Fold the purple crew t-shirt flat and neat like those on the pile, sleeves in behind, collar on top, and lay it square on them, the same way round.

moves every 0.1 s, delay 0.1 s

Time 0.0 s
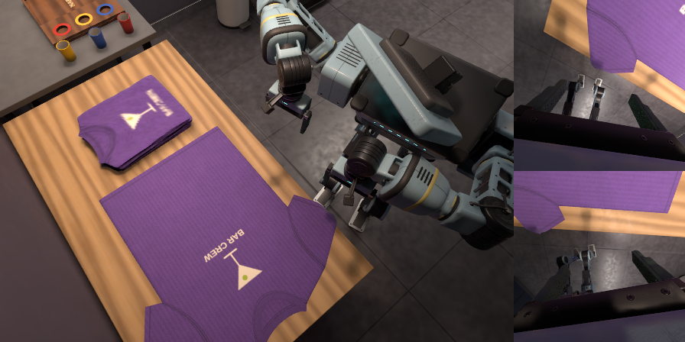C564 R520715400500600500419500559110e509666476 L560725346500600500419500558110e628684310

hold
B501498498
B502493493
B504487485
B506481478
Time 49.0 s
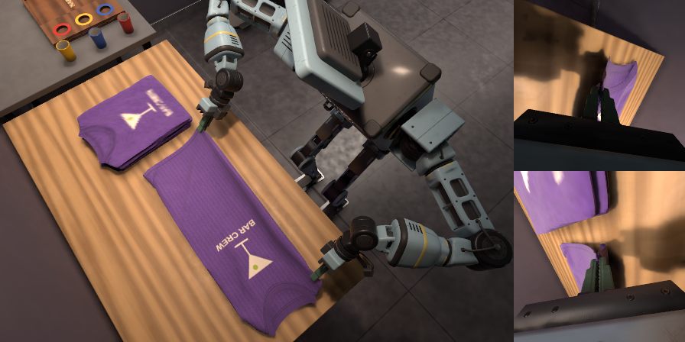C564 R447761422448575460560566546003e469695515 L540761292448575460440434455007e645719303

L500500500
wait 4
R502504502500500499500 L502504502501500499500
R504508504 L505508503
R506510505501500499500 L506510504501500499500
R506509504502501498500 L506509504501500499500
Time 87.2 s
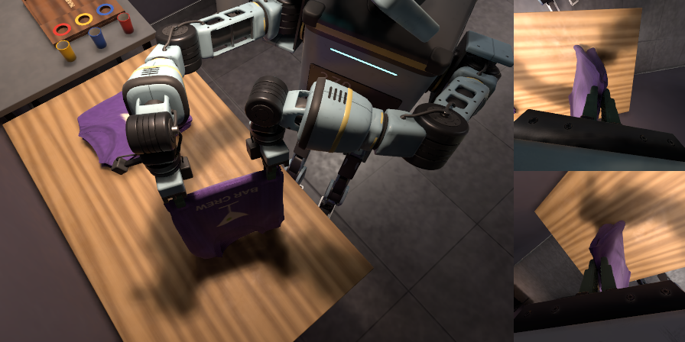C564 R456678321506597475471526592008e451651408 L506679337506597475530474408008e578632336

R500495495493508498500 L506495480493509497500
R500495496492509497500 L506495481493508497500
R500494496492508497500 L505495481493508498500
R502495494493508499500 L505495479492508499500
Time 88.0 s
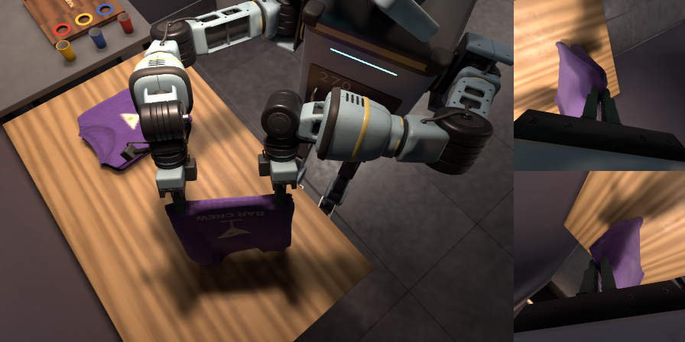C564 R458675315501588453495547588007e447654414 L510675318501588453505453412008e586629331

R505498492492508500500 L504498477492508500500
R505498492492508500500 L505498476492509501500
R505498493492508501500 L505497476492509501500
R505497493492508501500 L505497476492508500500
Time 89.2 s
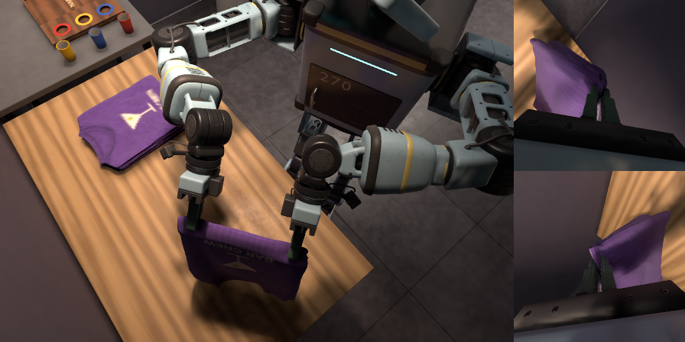C564 R465674305479571432520571568007e448656413 L515674290479570432480429432008e603630322

R507500490496506502500 L503500480496506501500
R507500490495506501500 L503500480495506501500
R507500490495506501500 L503500479495506502500
R507500490496506502500 L503500479496506502500
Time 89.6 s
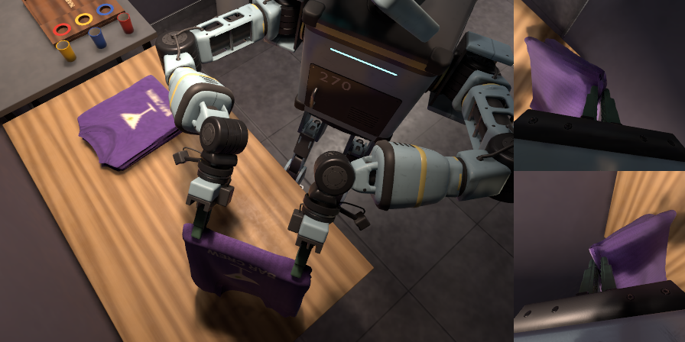C564 R468674300470565430525576560007e452657407 L517674280471565430476424440008e610632319

R507499490496506502500 L503499480496506502500
R507499490495506502500 L504499480495506502500
R507500491496506502500 L503500481495506501500
R504500495 L502500488
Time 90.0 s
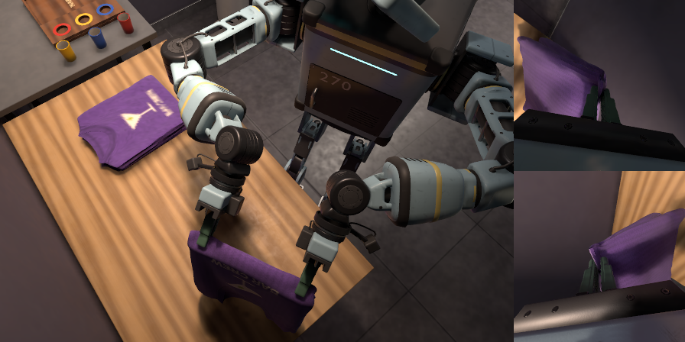C564 R471674296463560429527580554007e454657403 L518674272464560429473420446008e614634317

R501499498499501500500 L501500496499501501500
hold
hold
R500500501
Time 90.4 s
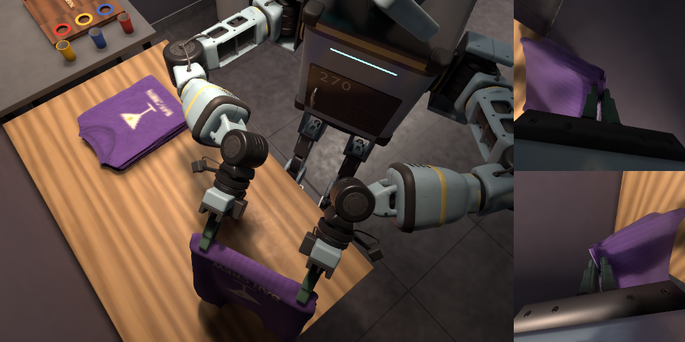C564 R472674295462559429528581552007e456657402 L518674270462559429473419448008e616636317

hold
hold
L500499500
hold
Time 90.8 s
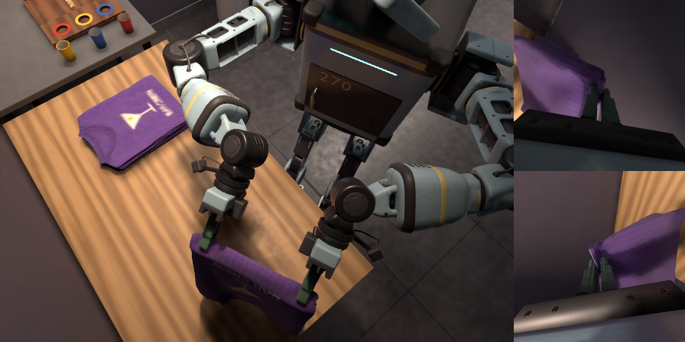C564 R472674296462559429528581552007e456657402 L518674270462559429473419448008e616636317

hold
hold
hold
hold
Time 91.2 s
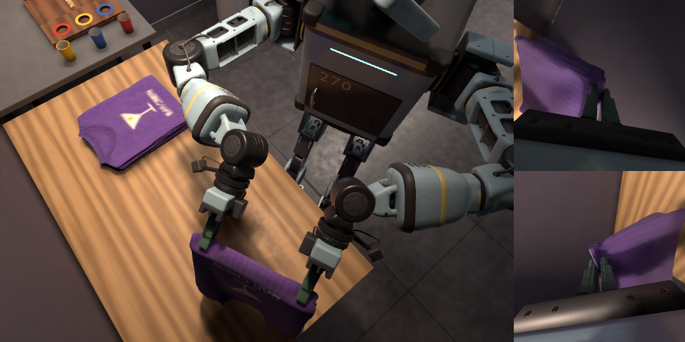C564 R472674296462559429528581552007e456657402 L518674270462559429473419448008e616635317

hold
hold
hold
hold
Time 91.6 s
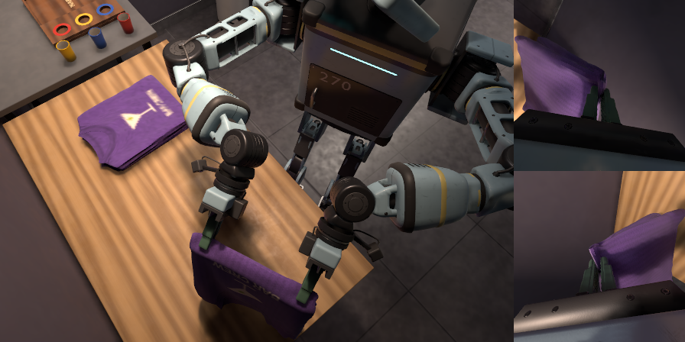C564 R472674296462559429528581552007e456657402 L518674270462559429473419448008e616635317

hold
hold
hold
hold
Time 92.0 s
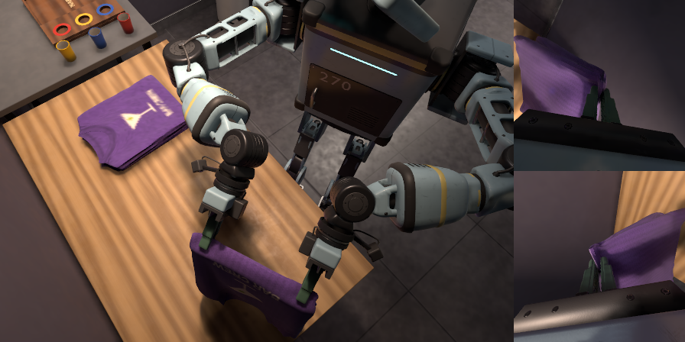C564 R472674296462559429528581552007e456657402 L518674270462559429473419448008e616635317

hold
hold
B499498499
B498495497
B498492496
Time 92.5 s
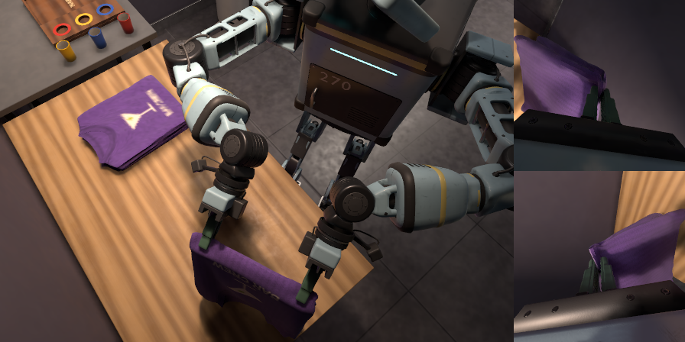C564 R471674296461559429528581552007e455657403 L518674271461559429473419448008e615636317

B498489495
B497486494
B496484493
B496482491
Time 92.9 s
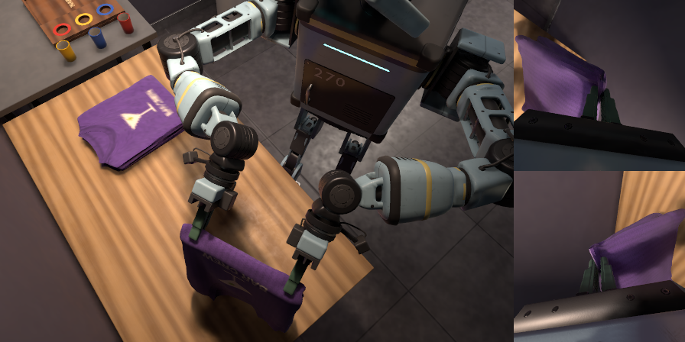C564 R465674301460559430529581552007e452657407 L511674275460559429472419449008e611635319

B495479490
B494477489
B494475488
B494473487
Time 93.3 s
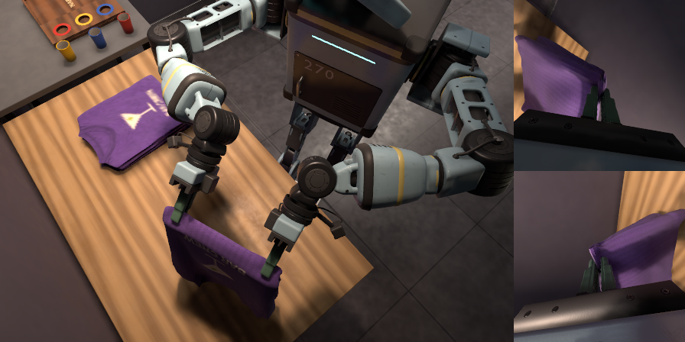C564 R454674311458559431530581551007e445657417 L500674284458559431470419450008e601635325

B493470487
B492468486
B492467484
B492466483
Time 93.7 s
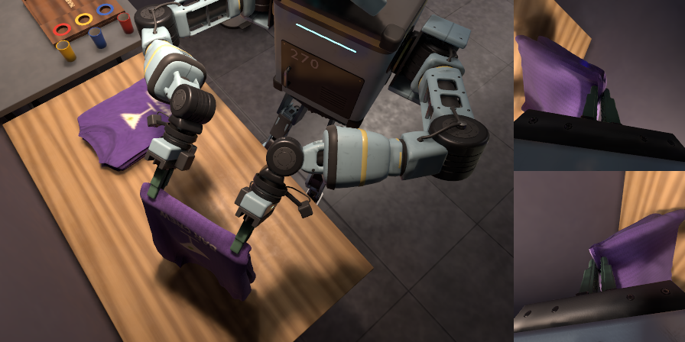C564 R438674328455559433533581549007e432657435 L482674298455559433468419451008e584636335

B491464483
B491463483
B491462483
B490461482
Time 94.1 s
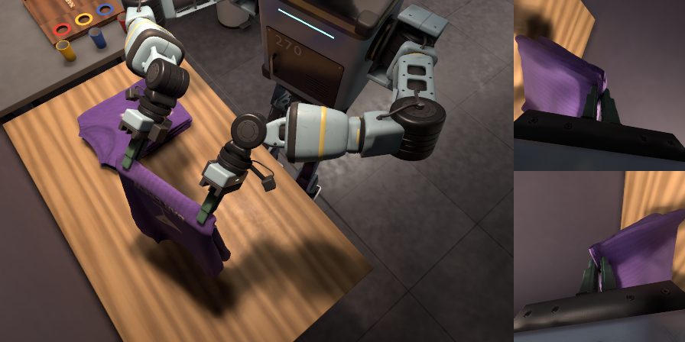C564 R423674344452559435535581548007e424657449 L466674312452559435466419453008e571636343

B490460481
B490460481
B490460482
B490460482
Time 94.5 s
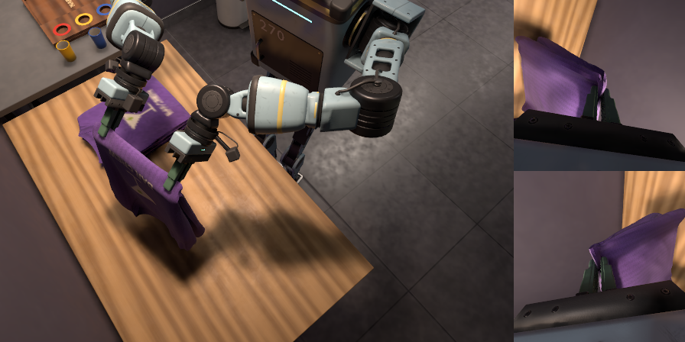C564 R404674367448559438538581545007e410657474 L444674333448559438463419455008e550635359

B491460481
B491460481
B490461482
B490462482
